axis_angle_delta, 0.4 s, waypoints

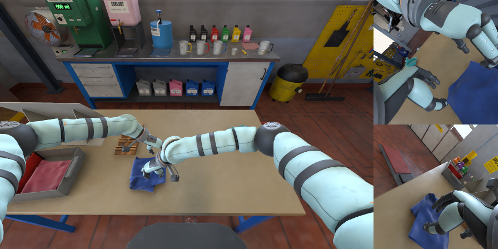R 340 136 928, 0 0 -100, 0 100 0, 36, tips 13 15 105, 18 64 106, 3 65 105. L 451 137 927, 0 2 -100, 0 100 2, 35, tips 11 -15 104, 19 -63 106, 3 -63 106. Base. Head 0 45. Camera 87 1 1504, 69 0 -72, 0 -100 0

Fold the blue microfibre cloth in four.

right position: 0.1 -1.3 -0.1; rotation: -0.81 0.50 0.30 0.2; gripper: 3.6; thumb: 0.0 0.0 0.0; index: 0.0 -0.1 0.0; middle: 0.0 -0.1 0.0
left position: 0.0 -1.3 0.0; rotation: -0.85 -0.52 0.02 0.9; gripper: 3.7; thumb: 0.2 0.0 0.0; index: -0.1 -0.1 -0.1; middle: 0.0 -0.1 -0.1
base: 0.0 0.0 0.0
